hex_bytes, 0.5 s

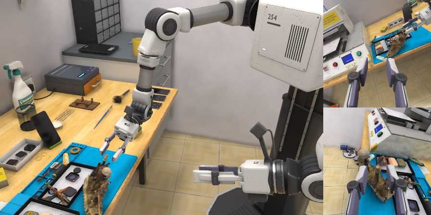R -160 567 722, -40 24 -88, -90 -28 33, 34. L 93 419 463, -91 26 32, 41 42 81, 34. Camera 718, 0 48 87, 100 -1 0

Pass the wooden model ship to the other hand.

8D37A7450AAF7F77A1A46871A0ED555477359BBA67
